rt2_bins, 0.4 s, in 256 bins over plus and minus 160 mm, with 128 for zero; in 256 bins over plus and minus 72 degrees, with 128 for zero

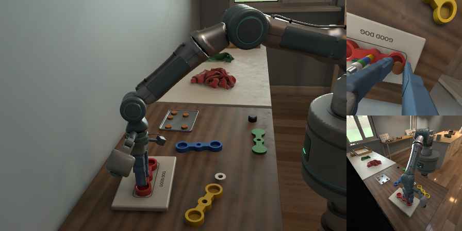R 649 358 80, -4 10 -99, -24 97 11, 28. Base. Camera 233 1086 725, 33 -83 -45, -94 -35 -6

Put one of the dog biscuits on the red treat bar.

0 128 128 124 128 128 128 189 128 128 128
